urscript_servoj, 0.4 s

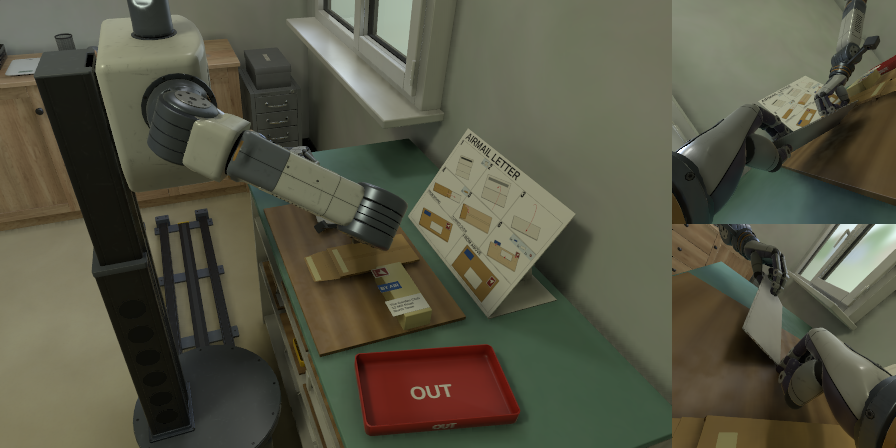R joints 67 30 -119 89 57 11 7, 462 25 23, 11 41 -91, 23 88 42, 0, tips 21 44 80, 17 49 125, 6 44 75, -10 40 66, -22 39 60. L joints -14 58 -32 102 15 31 23, 415 212 79, 54 -54 -64, -45 46 -76, 0, tips 16 -43 121, 23 -58 124, 6 -56 123, -10 -42 56, -22 -41 51. Torso joints 792. Base. Camera 58 -1005 854, 27 76 -60, 95 -32 2
servoj([1.1623, 0.5185, -2.0785, 1.5484, 0.9903, 0.1868, 0.1285]) # right
rq_move(255) # right
set_thumb([0.021, 0.044, 0.080]) # right
set_index([0.017, 0.049, 0.125]) # right
set_middle([0.006, 0.044, 0.075]) # right
set_ring([-0.010, 0.040, 0.066]) # right
set_little([-0.022, 0.039, 0.060]) # right
servoj([-0.2405, 1.0040, -0.5598, 1.7805, 0.2534, 0.5330, 0.4020]) # left
rq_move(255) # left
set_thumb([0.016, -0.043, 0.121]) # left
set_index([0.023, -0.058, 0.124]) # left
set_middle([0.006, -0.056, 0.123]) # left
set_ring([-0.010, -0.042, 0.056]) # left
set_little([-0.022, -0.041, 0.051]) # left
set_torso([0.792])
set_base([0.000, 0.000, 0.0000])

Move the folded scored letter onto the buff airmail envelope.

servoj([1.2599, 0.5865, -2.1189, 1.6441, 0.9821, 0.1811, 0.1746]) # right
set_index([0.017, 0.048, 0.125]) # right
servoj([-0.2844, 1.0075, -0.5029, 1.8076, 0.2826, 0.6050, 0.3825]) # left
set_thumb([0.017, -0.059, 0.114]) # left
set_index([0.022, -0.046, 0.120]) # left
set_middle([0.005, -0.046, 0.118]) # left
set_ring([-0.011, -0.043, 0.056]) # left
set_little([-0.021, -0.042, 0.052]) # left
set_base([0.000, 0.000, 0.0003])
